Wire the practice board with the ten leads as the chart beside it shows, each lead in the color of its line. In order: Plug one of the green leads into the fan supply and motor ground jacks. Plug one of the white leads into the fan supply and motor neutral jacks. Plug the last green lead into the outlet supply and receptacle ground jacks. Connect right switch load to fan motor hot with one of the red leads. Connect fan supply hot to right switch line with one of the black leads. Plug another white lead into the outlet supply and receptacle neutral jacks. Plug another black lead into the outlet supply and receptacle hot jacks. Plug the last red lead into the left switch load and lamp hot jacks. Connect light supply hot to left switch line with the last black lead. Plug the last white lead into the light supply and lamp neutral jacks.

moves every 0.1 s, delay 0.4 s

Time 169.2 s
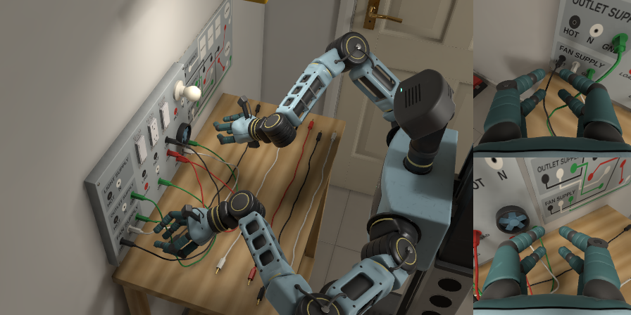C545 R495749527442551563577510563020t519482631i519518631m481518631r481482632e576700548 L459754433413547490482487597020t519518631i519482631m481482631r481518631e534724369

R541523544497526496500 L546522511496473498500e481484557
R542523544498526497500 L548524511496473498500e486480561
R544523544498525497500 L551527511496472498500e492475565
R546523544499525496500 L553529510496472497500e498475570
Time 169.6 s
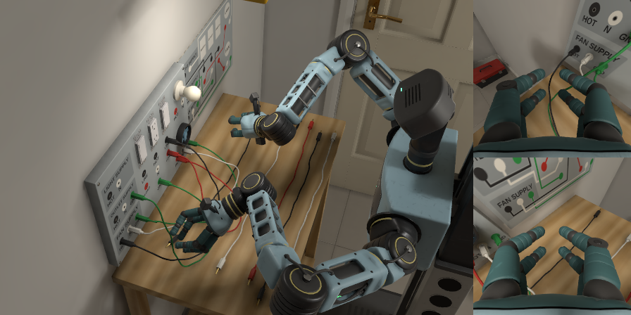C545 R507756541462555574591509539020t519482631i519518631m481518631r481482632e578702553 L471758435420548464455490589020t519518631i519482631m481482631r481518631e527719382

R547523544500525496500 L556532510495472497500e501480571
R549523544500526496500 L556534511495472497500e504487570
R551523543501526496500 L551535512496475497500e506494566
R552523541502525495500 L541534513497479498500e508498560
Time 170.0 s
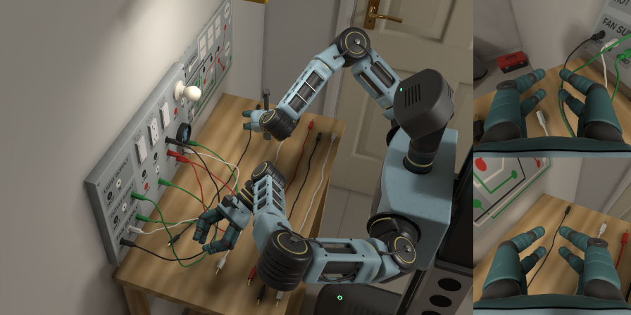C545 R520763554485558580599507514020t519482631i519518631m481518631r481482632e581705560 L485766438434547442432494573020t519518631i519482631m481482631r481518631e523712401

R544521533502521496500 L515525515499486498500e511497550
R533517524502516496500 L489516517e509500539
R520513515 L471508518
R511510508 L466504516
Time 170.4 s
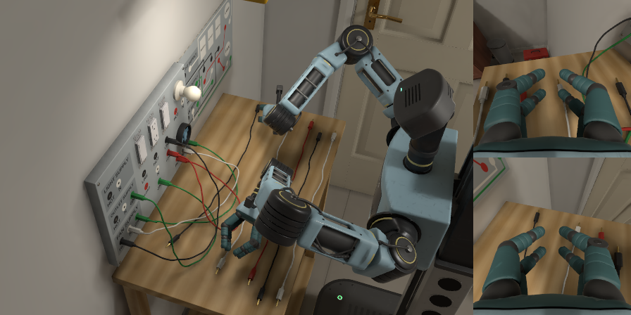C545 R538771569511558581599503484020t519482631i519518631m481518631r481482632e586708568 L503777442455545423413499550020t519518631i519482631m481482631r481518631e525709421

R505506504 L475501511
L486500505500500500500
hold
hold
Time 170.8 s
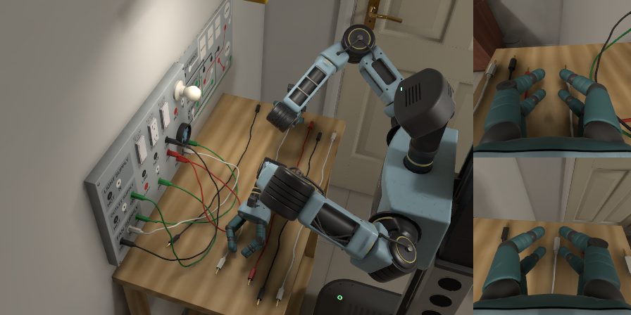C545 R546776575523556579596500472020t519482631i519518631m481518631r481482632e588711572 L500781446461545419410500543020t519518631i519482631m481482631r481518631e527710431

hold
hold
hold
hold
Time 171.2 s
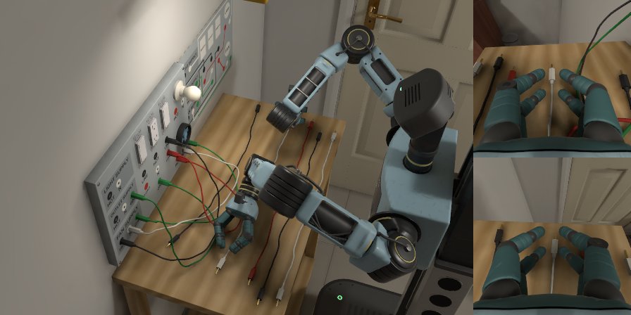C545 R547777576524556579596500471020t519482631i519518631m481518631r481482632e588711572 L495782449462545419410500543020t519518631i519482631m481482631r481518631e527711433

R501499498 L500500498
R500499497 L500501498
hold
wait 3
R502502498504500499500 L499501494499501501500
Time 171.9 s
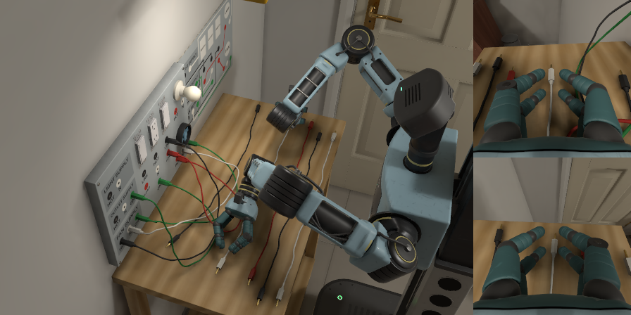C545 R547777576524556579596500471020t519482631i519518631m481518631r481482632e588711572 L494782448462545419410500543020t519518631i519482631m481482631r481518631e527711433

R502505496509499498500t500501500i500499500r500502500 L497503489498501501500t500497500i500503500m500503500r500497500
R502508495511498497500t500504499i500494499m500494499r500507498 L496504486497502501500t500497499i500506498m500505498r500495498
R501510495512497497500t500502500i500498500m500497500r500502500 L496503486497502501500t500497500i500503500m500503500r500497500
R501513495510497497500t500504499i500495499m500495499r500505498 L496502488t500498500i500505499m500505499r500496499
R502514496508498498500t500500501i500501500m500500501r500499500 L498501490498501502500t500501501i500499501m500499501r500502501
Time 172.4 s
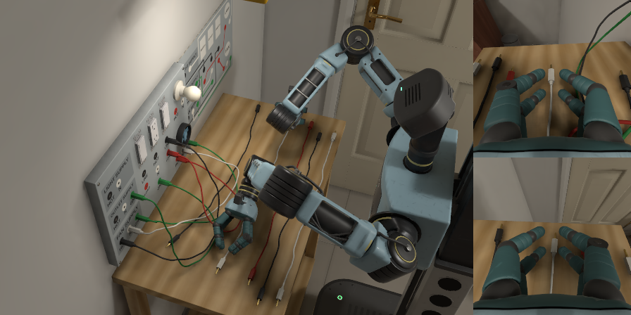C545 R547778575525552582596500471019t519482631i519518631m481518631r481483631e587711571 L494782447461544419410500544018t519517631i519483631m481483631r481517631e526711432

R502513497m500501500 L499501493t500498499i500505499m500504499r500496499
R501510499t500504501i500496501m500496501r500503501 L500501496t500496501i500504501m500503501r500497501
R501508499t500506499i500496500m500495500 L500502499t500495500i500504500
R501506500t500507499 L501503499i500504501m500503501r500497501
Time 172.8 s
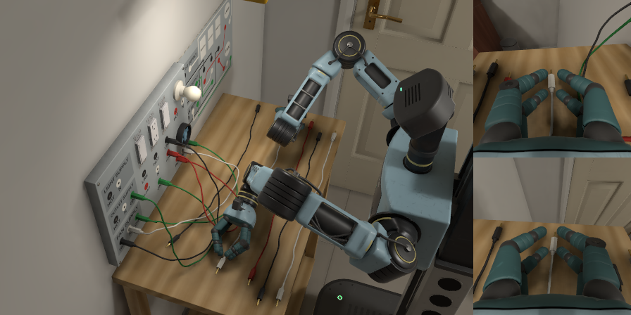C545 R547781574524543587596500474012t519486631i519514631m481514631r481486630e581714567 L492783443459542419411501545012t519515631i519487631m481487630r481514630e526711431

R501504500t500506500i500495500m500494500r500505500 Lt500495500i500505500m500505500r500496500
Rt500505500i500495500r500506500 L501502499t500495500i500505500m500505500r500497500
Rt500504500m500494500 L500502500t500495500m500500499r500499500
R500504500i500495500m500498499r500501499 Lt500499499i500503499m500503498r500496498
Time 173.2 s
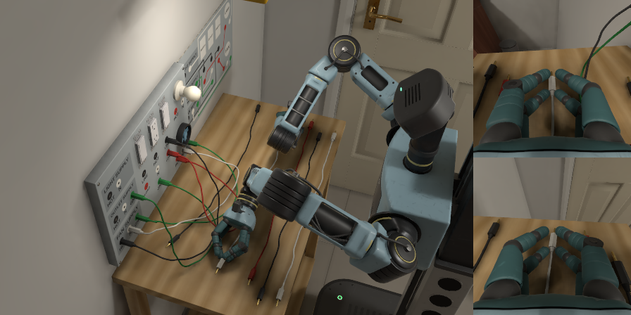C545 R547784574524541588597500474005t519490631i519512631m481512631r481488631e579715567 L492784443458540419411500545004t519511631i519491631m481489631r481511631e526711431

R500504501t500504498i500495498m500492497r500507497 Lt500498498i500505497m500506497r500493497
Rt500505498i500493497m500490496r500509496
R500503501 L500501500
Rt500505498i500493497 Lt500497498i500506497m500508497r500493497
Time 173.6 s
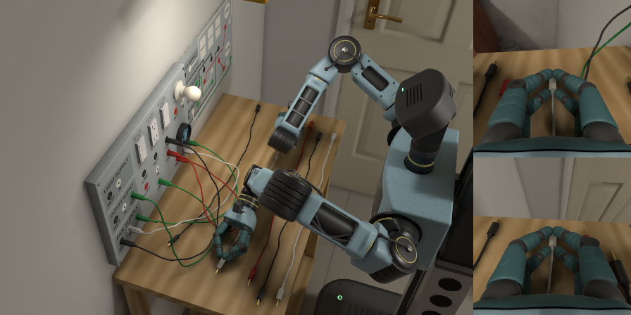C545 R547784574524541588596500474000t519494631i519508632m481510632r481490632e579716567 L492784442458540419411500545000t519507631i519494632m481490631r481511631e526711431

R500500501 L500498500t500497499
R500496500 L500495500
R500492500 L501490501i500505498
R500487499 L502486501
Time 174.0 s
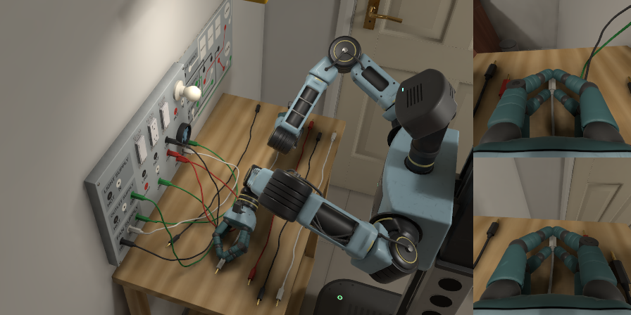C545 R547784574524540588596500474000t519495631i519507631m481510632r481492631e579716567 L492784442458540418411500545000t519508630i519495630m481490631r481510631e526712431

R501483497 L503482501
R501482496 L503482501
R500486497 L502487501
hold
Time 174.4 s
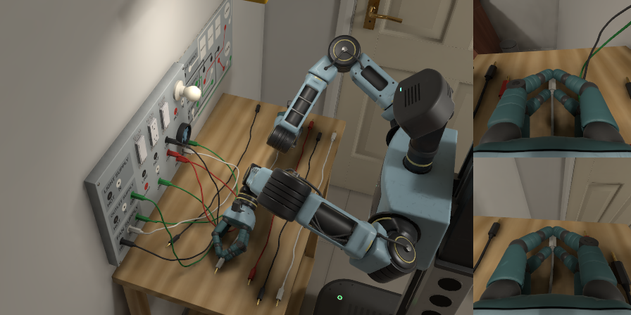C545 R547781574524541588597500474000t519495631i519507631m481510632r481492631e580715567 L492781443458540419411500546000t519508630i519495630m481491631r481510631e526710430

hold
hold
hold
R500493497500499500500e500495496 L513496495
